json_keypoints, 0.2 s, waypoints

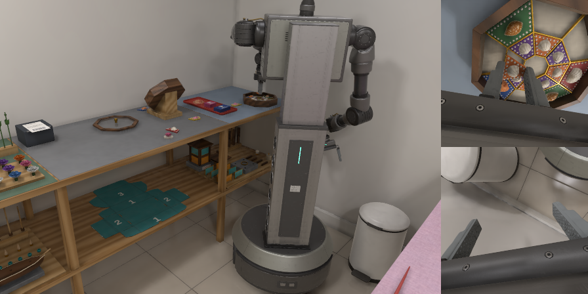R 259 -278 534, -29 -31 -90, 8 93 -35, 110. L 617 126 842, 0 -1 -100, -100 -6 0, 30. Base. Camera -1609 326 1423, 91 2 -40, 3 -100 3
{"right": {"points": [294.5, -240.0, 642.8, 254.0, -338.2, 557.2, 264.6, -216.8, 511.7]}, "left": {"points": [617.3, 126.8, 962.3, 592.1, 124.7, 842.4, 642.2, 127.6, 842.3]}, "base": [0.0, 0.0, 0.000]}

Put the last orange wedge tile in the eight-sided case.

{"right": {"points": [294.4, -239.9, 642.9, 253.9, -338.1, 557.2, 264.5, -216.8, 511.8]}, "left": {"points": [616.6, 126.8, 962.2, 593.2, 125.8, 842.2, 640.4, 128.4, 842.3]}}
